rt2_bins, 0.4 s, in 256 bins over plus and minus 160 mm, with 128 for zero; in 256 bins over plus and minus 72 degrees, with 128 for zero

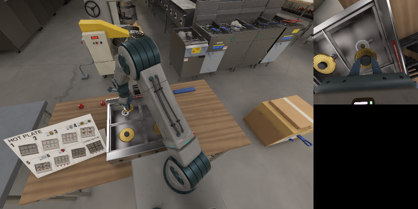R 531 206 197, 0 0 -100, 94 -35 0, 31. Base. Head -14 52. Camera -3 132 848, 60 -15 -78, -24 -97 0

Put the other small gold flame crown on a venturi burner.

0 126 147 118 128 128 134 206 128 128 128 128 128
